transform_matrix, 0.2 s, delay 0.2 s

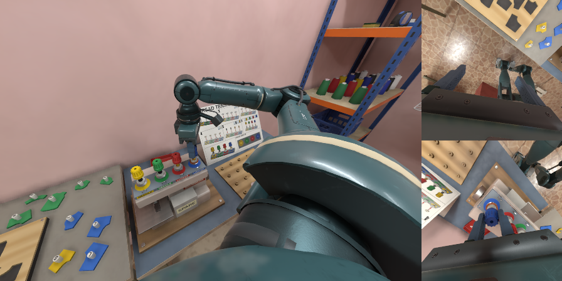R 360 -311 1023, 0 0 -100, -58 82 0, 28. L 323 329 1112, 0 0 -100, 0 -100 0, 110. Base. Head -51 37. Camera 84 -68 1342, 50 -62 -60, -78 -63 0
right matrix: -0.818 -0.575 0.001 0.360 -0.575 0.818 -0.003 -0.311 0.001 -0.003 -1.000 1.023; gripper: 0.028
left matrix: 1.000 0.000 0.001 0.323 0.000 -1.000 0.000 0.329 0.001 0.000 -1.000 1.112; gripper: 0.110
base: 0.000 0.000 0.000
head: -0.890 0.647

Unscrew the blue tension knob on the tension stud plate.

right gripper: 0.043
head: -0.888 0.647
